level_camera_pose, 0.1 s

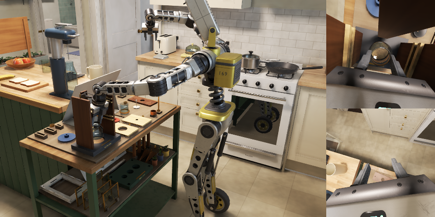R -81 354 2127, 2 82 57, 100 0 -3, 60. L -342 669 1393, -22 97 13, 50 0 87, 51. Base. Camera 804, 0 38 92, 100 -1 0
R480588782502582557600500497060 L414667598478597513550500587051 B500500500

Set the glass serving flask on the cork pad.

L414668598478597513550500587041
